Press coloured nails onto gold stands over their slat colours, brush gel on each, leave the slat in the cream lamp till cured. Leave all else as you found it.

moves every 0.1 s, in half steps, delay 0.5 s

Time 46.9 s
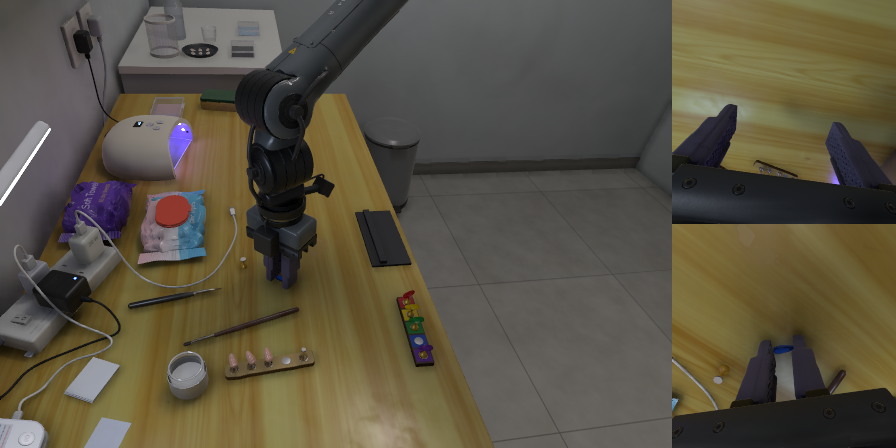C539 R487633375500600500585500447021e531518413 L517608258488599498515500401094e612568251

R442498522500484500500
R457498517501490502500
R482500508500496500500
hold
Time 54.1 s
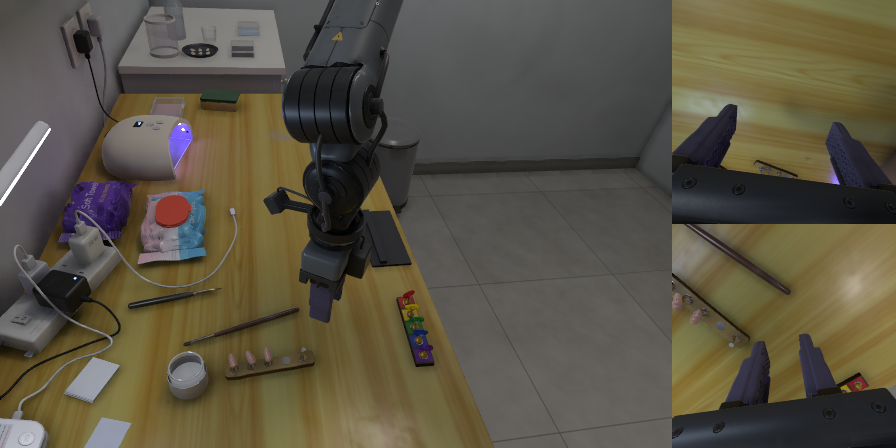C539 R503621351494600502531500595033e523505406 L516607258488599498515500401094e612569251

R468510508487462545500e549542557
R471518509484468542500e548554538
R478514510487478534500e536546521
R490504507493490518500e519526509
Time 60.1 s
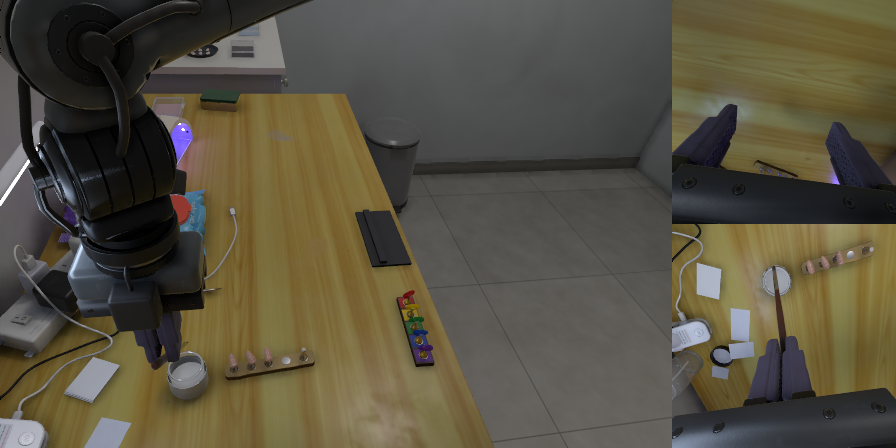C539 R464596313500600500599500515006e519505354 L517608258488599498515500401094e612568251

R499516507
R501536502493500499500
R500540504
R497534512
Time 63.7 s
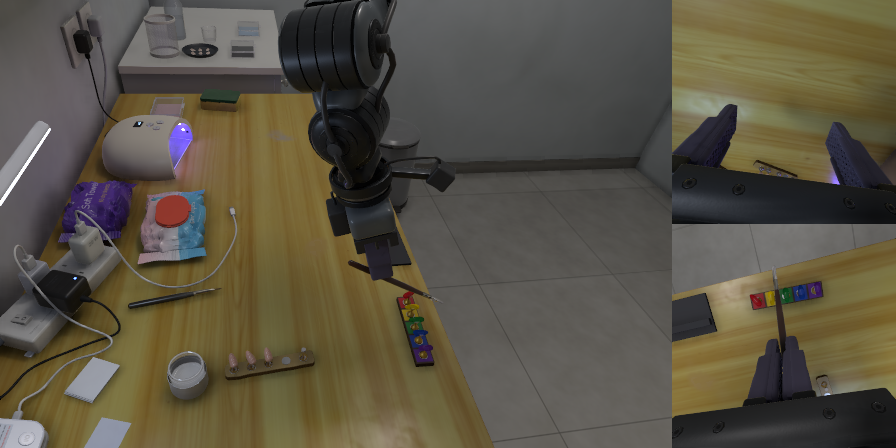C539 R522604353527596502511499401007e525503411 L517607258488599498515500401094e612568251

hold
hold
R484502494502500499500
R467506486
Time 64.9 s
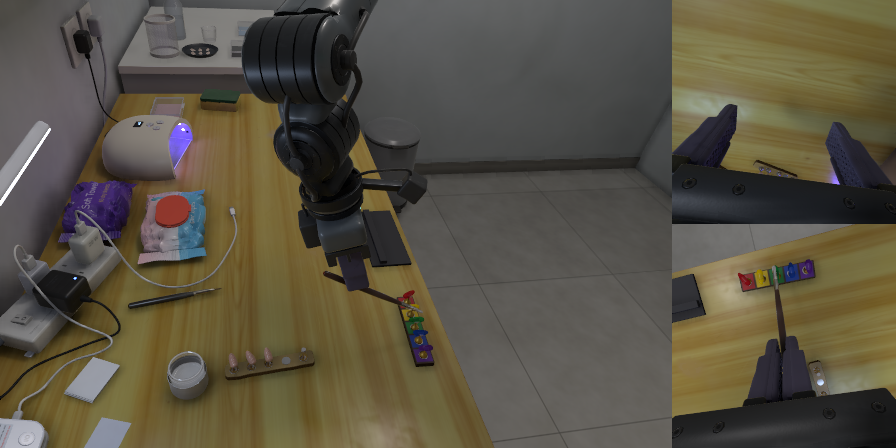C539 R514606349528596503511500401007e522504405 L517607258488599498515500401094e612568251

R490502498
R490502498
R488504499
R489504500
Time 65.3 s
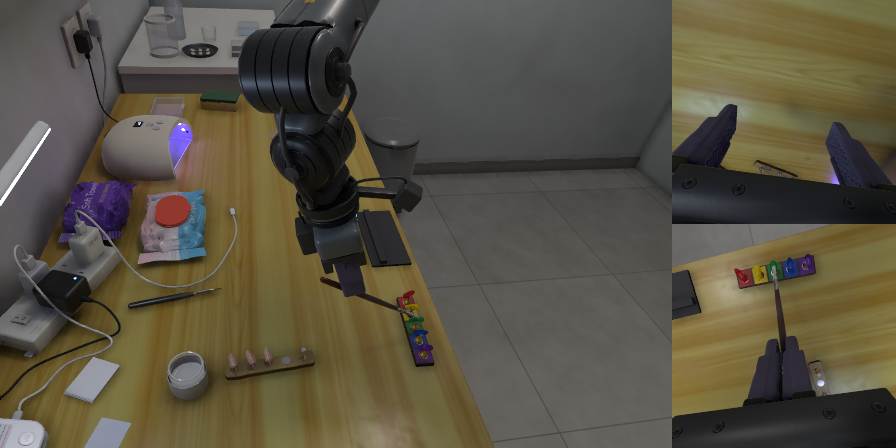C539 R513609349528596503511500401007e522506403 L517607258488599498515500401094e612568251

R491504500501500502500
R493504499
R502492499500500504500
R512482501498500505500
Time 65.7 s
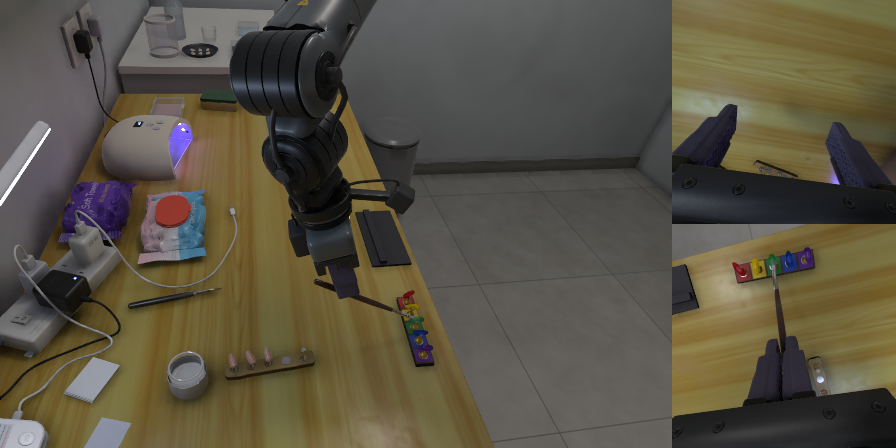C539 R511609348528596503511500401007e521506402 L517608258488599498515500401094e612568251

R519488503
R521500504
R513504501500500500500
R503506501e499498498
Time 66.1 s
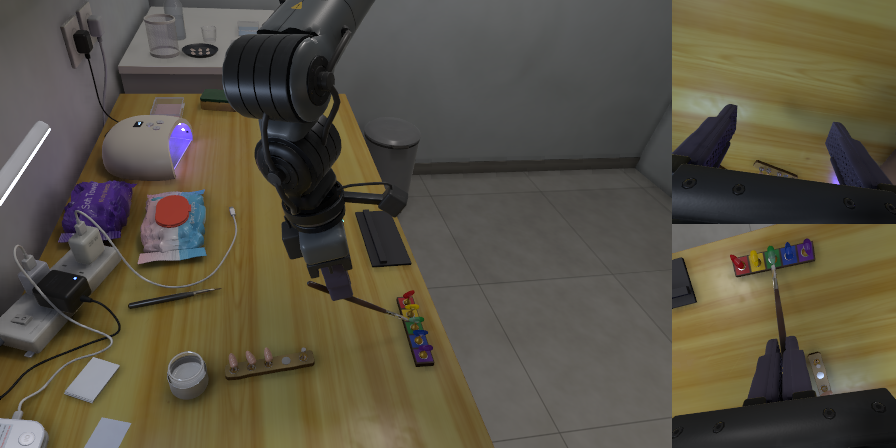C539 R509610348527596504511501401007e521506401 L517607258488599498515500401094e612568251

R496506500e498498495
R490504498e497498493
R490502498
R490502498
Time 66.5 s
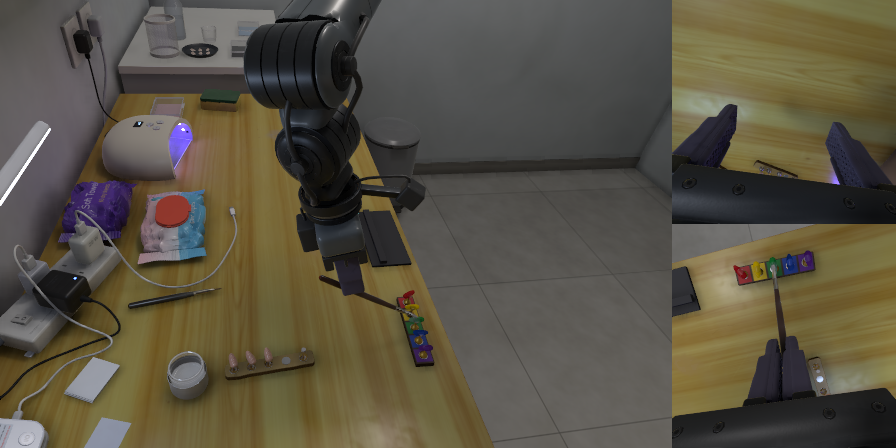C539 R513608349525597503511500401007e522505405 L517608258488599498515500401094e612568251

R491504500
R491504500
R490504498
R490504498501500502500
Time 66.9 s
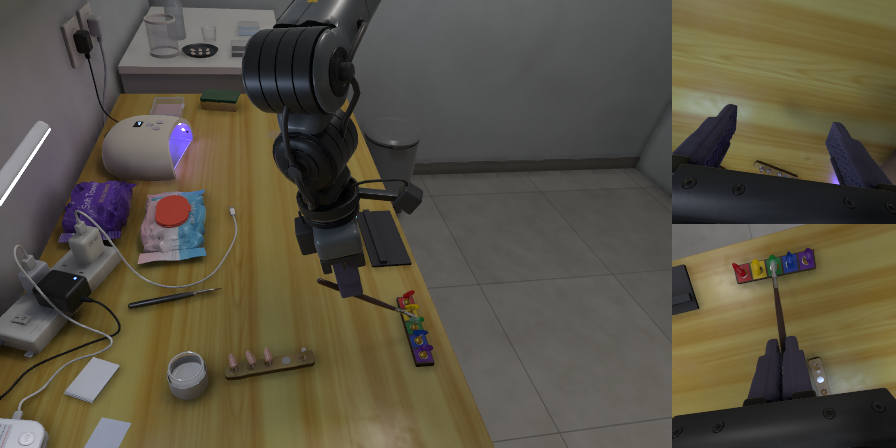C539 R512609349525597503511500401007e522505404 L517607258488599498515500401094e612568251

R500492500500500504500
R512482501499500507500
R519488504
R523500503
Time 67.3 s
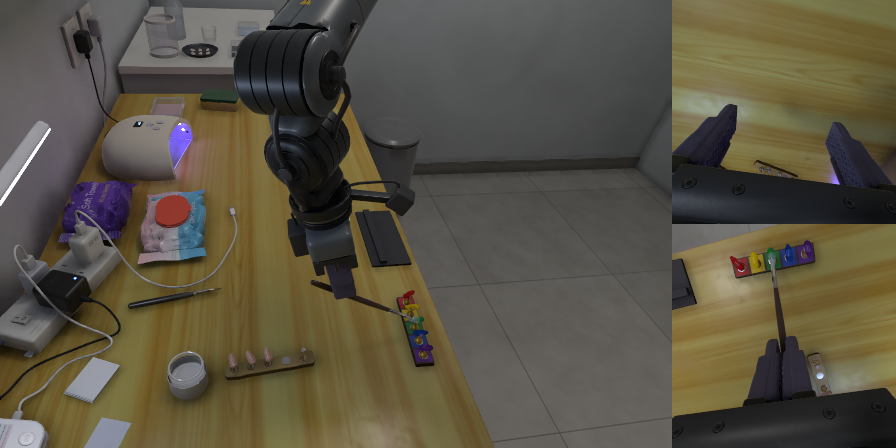C539 R510610348525597503511500401007e521505403 L517608258488599498515500401094e612568251

R515506500
R502506499
R494504501
R491504500
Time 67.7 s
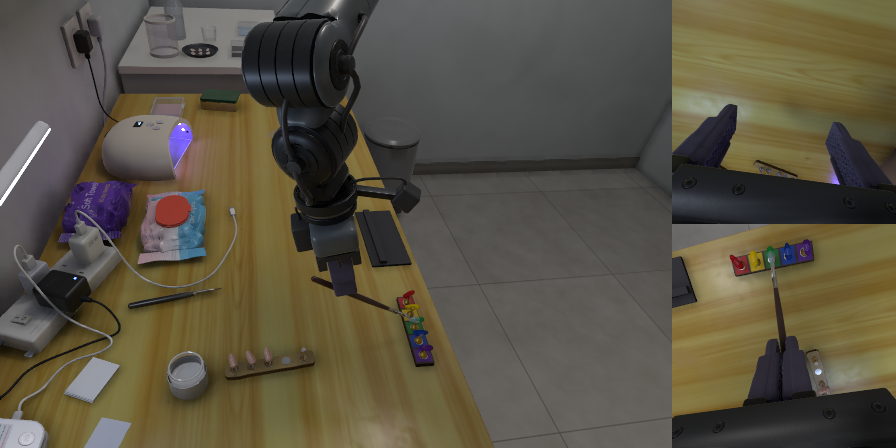C539 R510608348522598502511500401007e522504404 L517607258488599498515500401094e612568251

R490504498
R490504498
R491504500
R491504500
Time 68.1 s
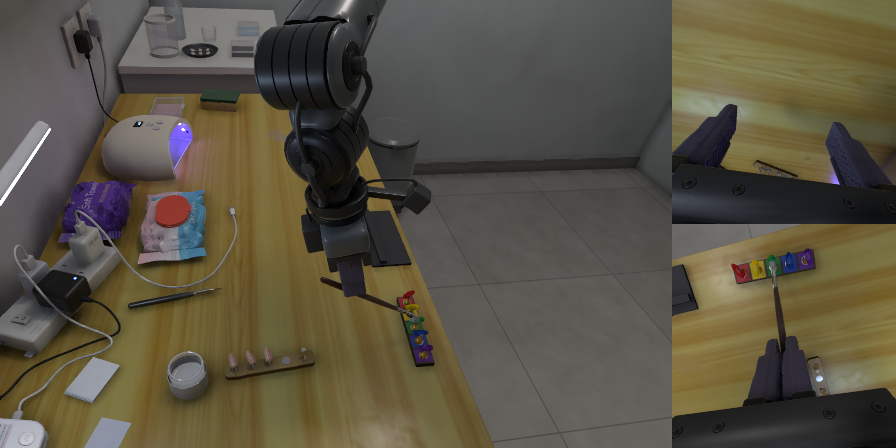C539 R513609349522598502511500401007e523505406 L517607258488599498515500401094e612568251

R491504500
R491502500
R500492500500500504500
R509482500501500506500
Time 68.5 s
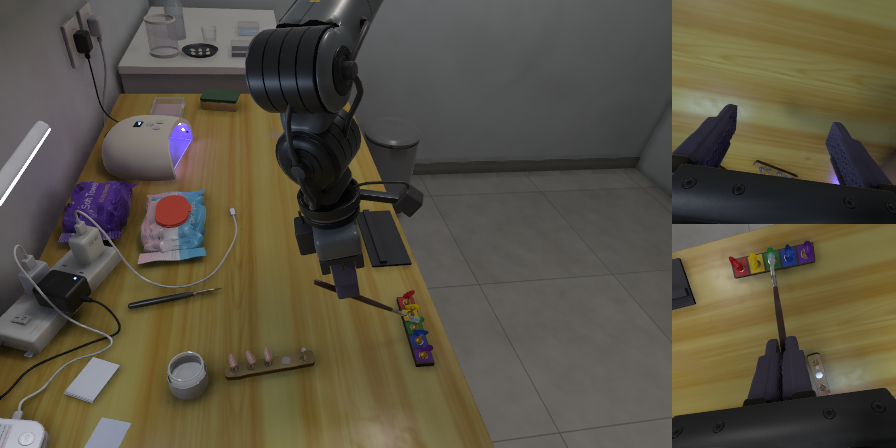C539 R511609348522598503511500401007e522505404 L517607258488599498515500401094e612568251

R509486500
hold
R500500500
hold
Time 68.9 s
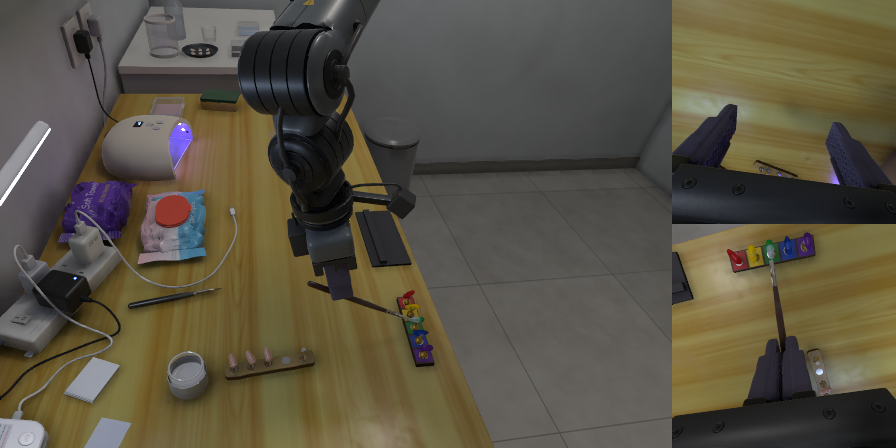C539 R509610348521598502511500401007e522506404 L517607258488599498515500401094e612568251

hold
hold
hold
R501500502
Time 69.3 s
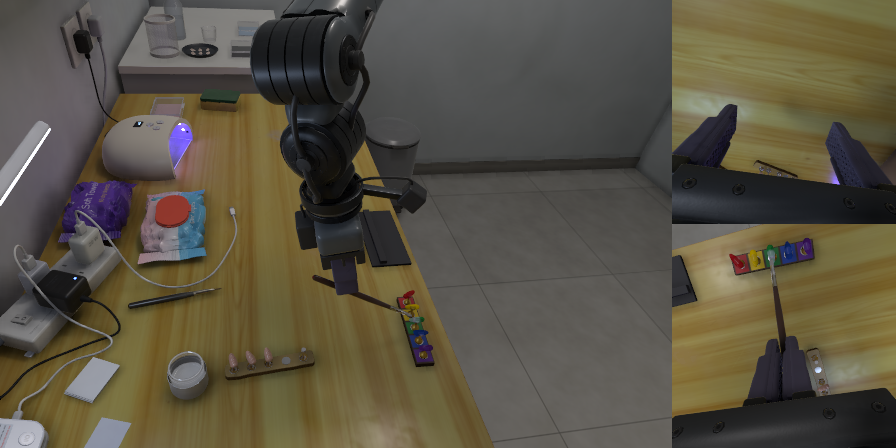C539 R511608348519598503511501401007e522504406 L517607258488599498515500401094e612568251

hold
hold
hold
R509502500500500500508
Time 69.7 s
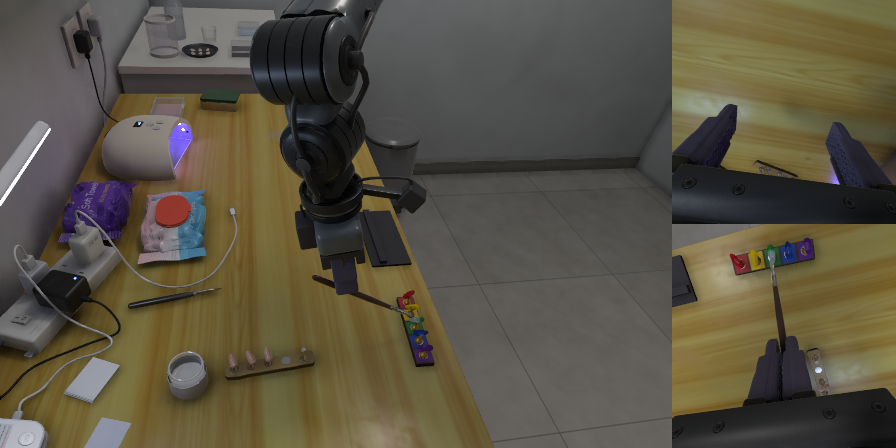C539 R511608348519598503511501401007e522504406 L517607258488599498515500401094e612568251

R518504501
R514506502
R505506502
R503504501
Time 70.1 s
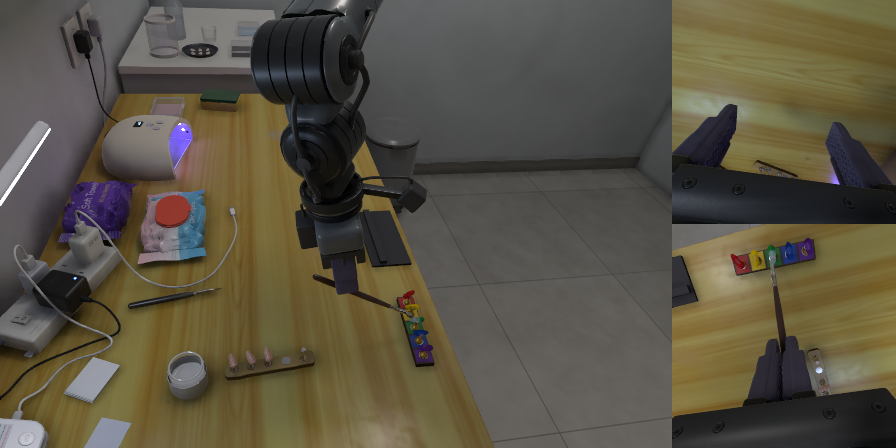C539 R511608349519598503511501401007e522504406 L517608258488599498515500401094e612568251

R506502499
R509502500
R507504501
R504506500
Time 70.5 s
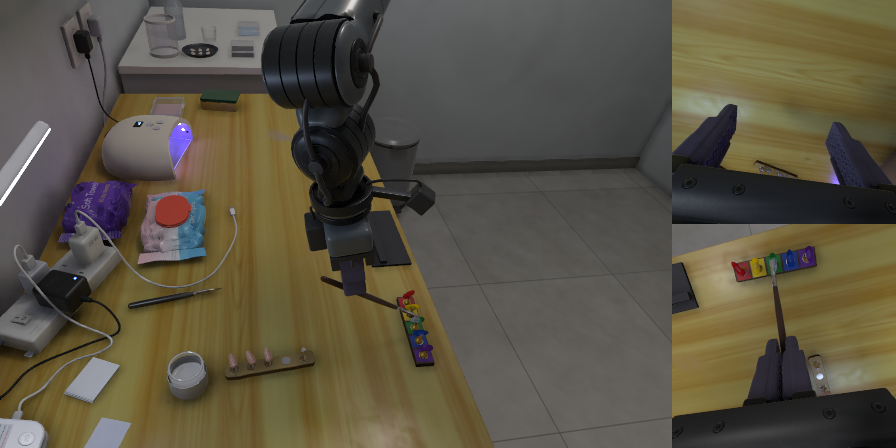C539 R514609349519598503511501401007e523505407 L517608258488599498515500401094e612568251

R504504500498500501500
R502494499499500503500
R497484499500500504500e498486505
R490490498e496486500
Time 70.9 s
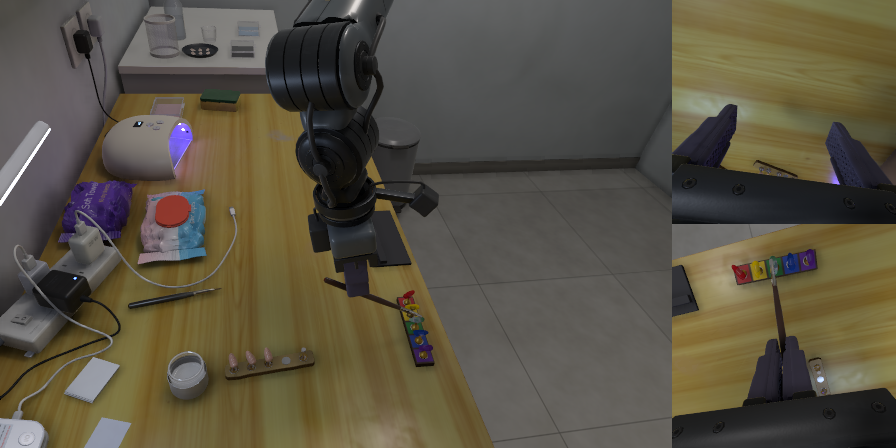C539 R515609349519598503511501401007e523506407 L517608258488599498515500401094e612568251

R487500499
R491504500
R499506498
R504506500
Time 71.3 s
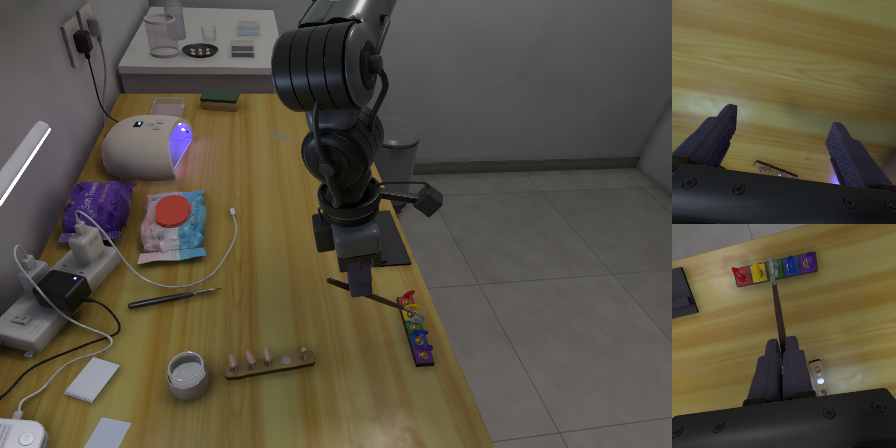C539 R516609349518598502511500401007e524506408 L517608258488599498515500401094e612568251

R505504502
R505502502
R507502501
R506504499
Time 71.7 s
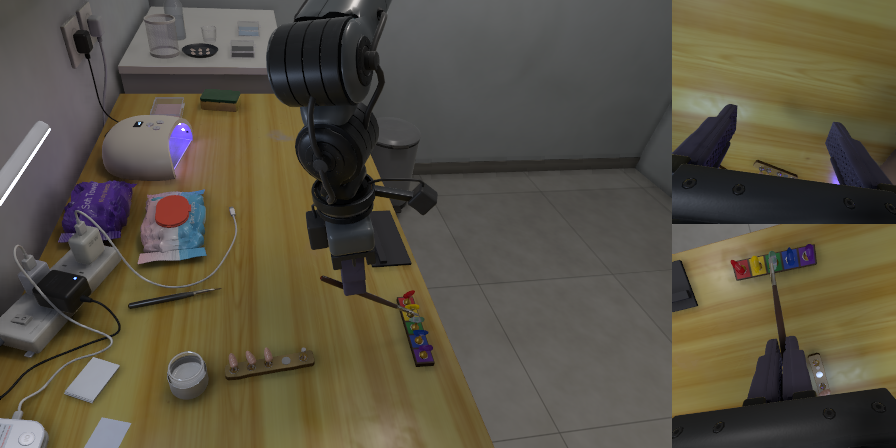C539 R513608349517599502511500401007e523504408 L517607258488599498515500401094e612568251

R506504499
R502494499499500503500
R499480498499496507500
R501456487496482519500
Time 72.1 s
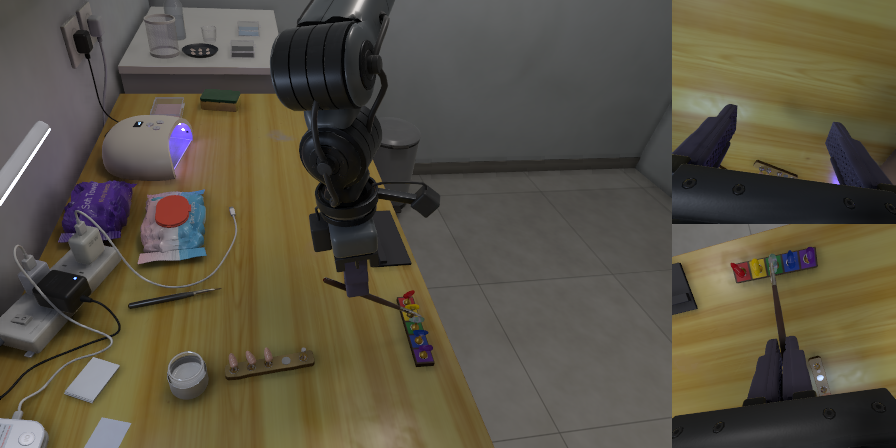C539 R515609349517599502511500401007e523505408 L517607258488599498515500401094e612568251

R496442471493468529500
R467458456496454519500
R433484442499446507500e470480439
R417496436500444500500e468482424
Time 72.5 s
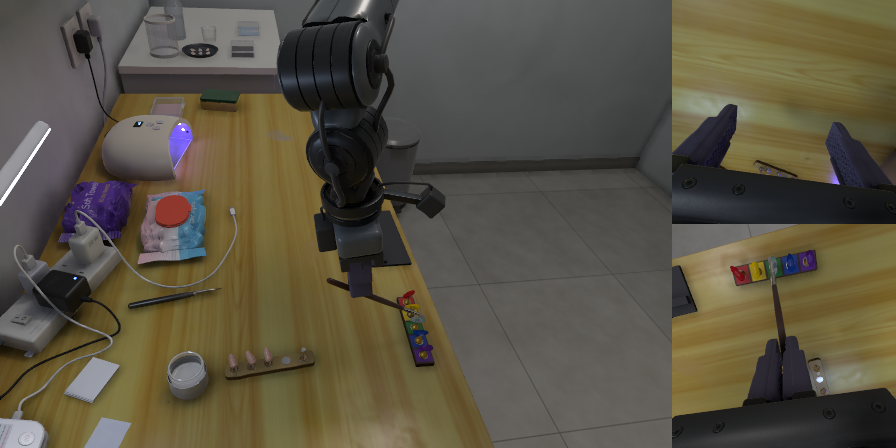C539 R516609349515599502512500401007e524505408 L517607258488599498515500401094e612568251

R419498442500444500500e473488420
R428500447500444500500e480488426
R432500450500444500500e484488426
R432500451501442502500e489488426
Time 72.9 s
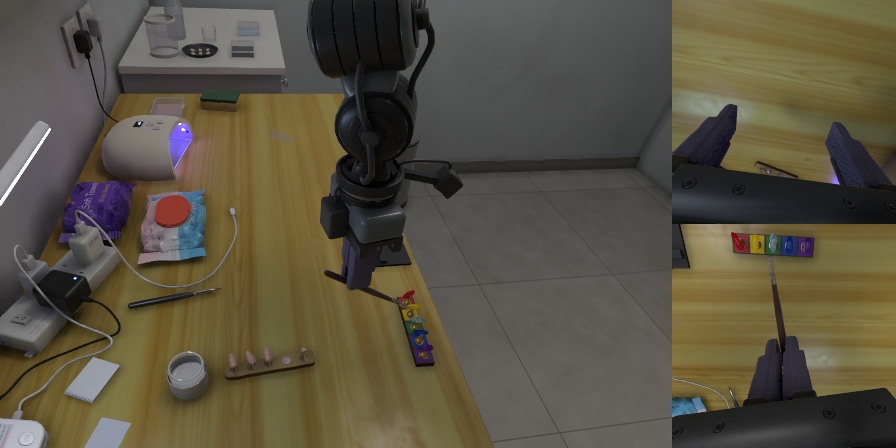C539 R511599342500600500539500408007e522500409 L517608259488599498515500401094e612568251

R436500454499442503500e492488429
R438500460498444501500
R439498466500444500500
R440498470500444500500
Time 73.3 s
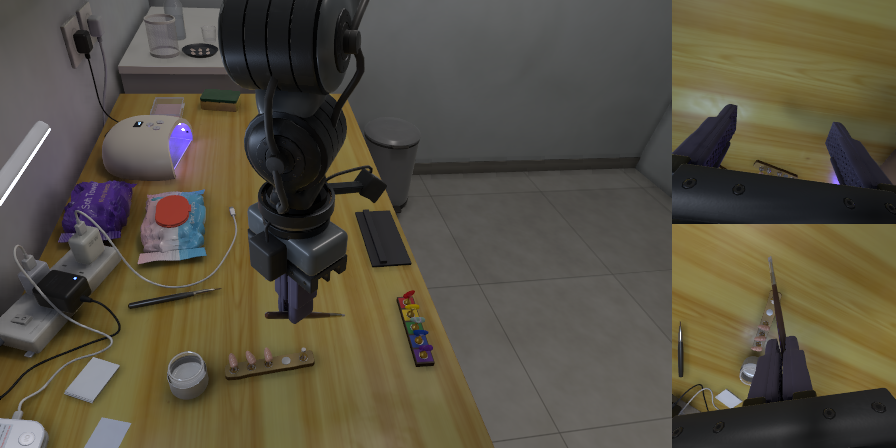C539 R493599329501600500574500433007e517497391 L517608258488599498515500401094e612568251

R442500473501444502500
R447502480501452502500
R454500485500464500500
R472500491500480500500
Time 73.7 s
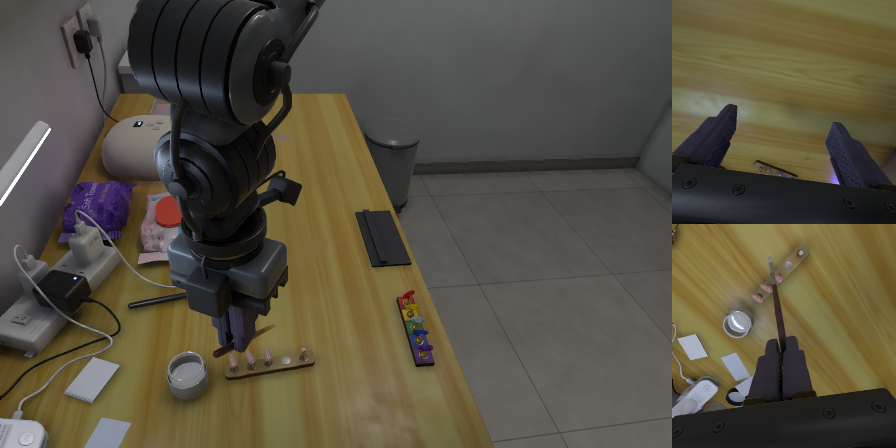C539 R479599319500600500596500471007e515494375 L517608258488599498515500401094e612568251

R489500496
hold
hold
R501488502479500496500
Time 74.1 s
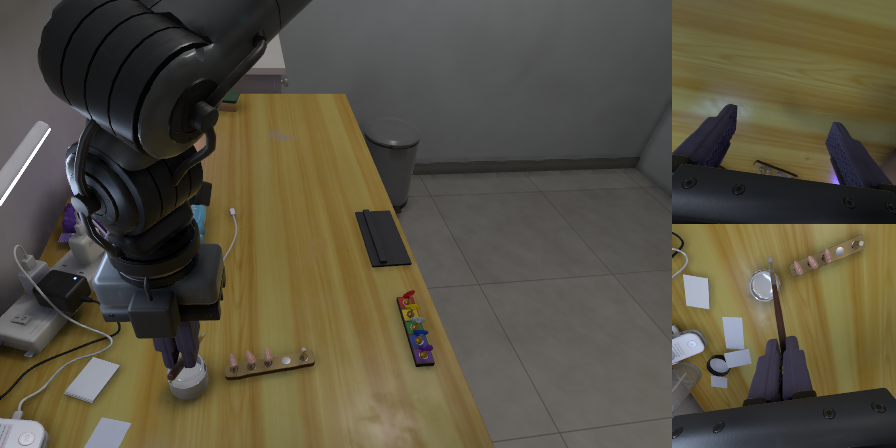C539 R468599314500600500600500507007e517495358 L517608258488599498515500401094e612568251

R501478502458500495500
R497472508449500494500
R501480506453500493500e496504609
R502502504469500494500e500512559
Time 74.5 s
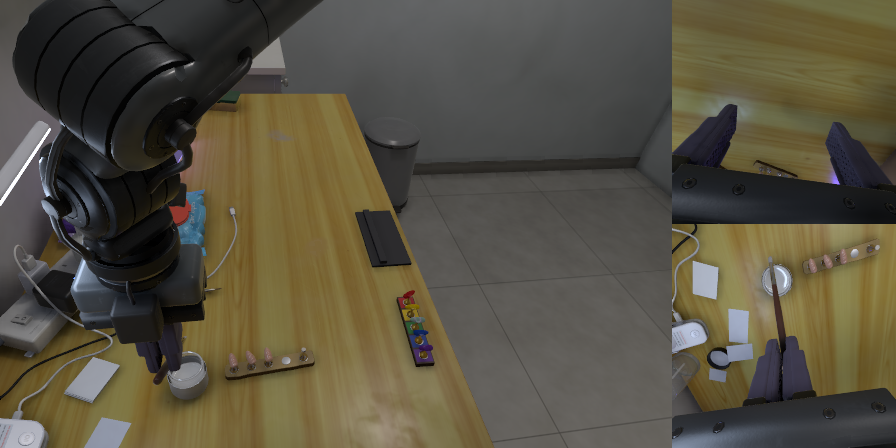C539 R464599313500600500599500516007e518496352 L517608258488599498515500401094e612568251

R499526503
R499538507
R499538512
R498532514
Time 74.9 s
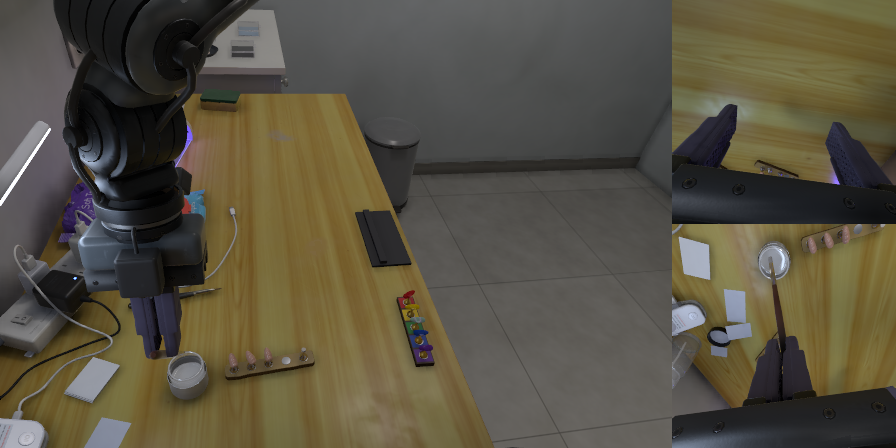C539 R464595314504596472599500516007e515495372 L516608259488599498515500401094e612568251

R498522510
R498510505
R500500500
R501484493
